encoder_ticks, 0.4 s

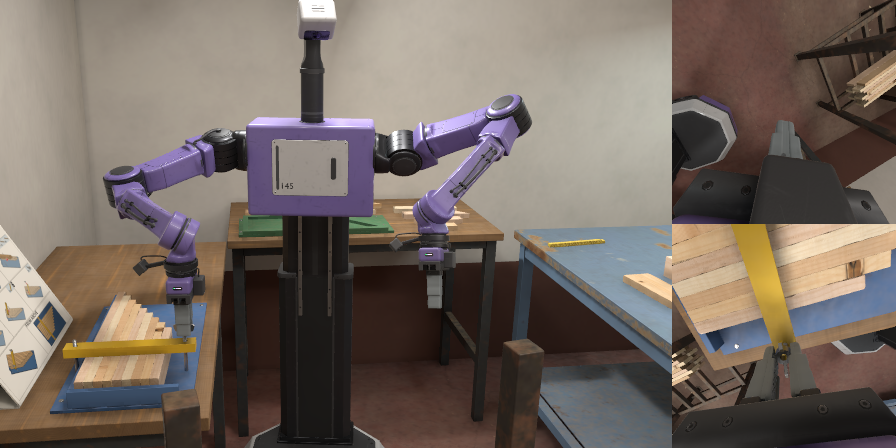R joints 74 46 97 88 47 103 95, 551 -235 930, 0 0 -100, -100 -8 0, 18. L joints 148 60 10 131 57 54 -58, 440 304 954, 33 3 -94, 89 -34 30, 0. Torso joints 814. Base. Camera 1846 132 1530, -96 -4 -27, -4 100 1
2887,2575,3157,3053,2583,3220,3128,18,3729,2731,2166,3540,2701,2659,1388,0,814,0,0,2048

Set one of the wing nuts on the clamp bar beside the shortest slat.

2871,2570,3155,3044,2581,3199,3136,0,3729,2731,2166,3539,2702,2658,1387,0,814,0,0,2048
